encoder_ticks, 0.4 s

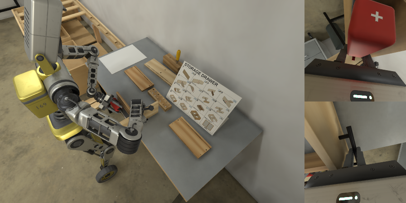R joints 91 69 -121 123 73 -65 58, 327 -286 56, 0 0 -100, -1 -100 0, 11. L joints 64 13 -126 119 -20 -61 -135, 277 -108 49, 49 -71 -50, 73 2 68, 42. Torso joints 448. Base. Camera 91 -765 1001, 34 49 -80, 82 -58 0
3079,2831,673,3443,2879,1310,2707,11,2776,2196,610,3403,1815,1353,507,42,448,0,0,2048

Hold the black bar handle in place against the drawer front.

3079,2831,674,3444,2879,1310,2707,0,2774,2186,613,3398,1821,1349,504,1,448,0,0,2048
